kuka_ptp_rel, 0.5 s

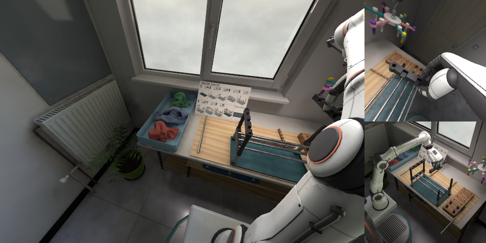R joints 19 13 66 -67 106 36, 576 -293 437, 3 2 -100, -1 -100 -2, 20, tips 21 44 176, 33 85 178, 9 86 177, -15 60 80, -31 59 72. Torso joints 458. Base. Camera 21 180 731, 70 22 -68, 29 -96 0

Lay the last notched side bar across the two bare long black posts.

PTP_REL {A1 10.86, A2 5.18, A3 -4.31, A4 7.44, A5 -9.08, A6 -3.99}
GRIP(4.8)
SET_ring({ring_x 0.3, ring_y 0.6, ring_z -0.9})
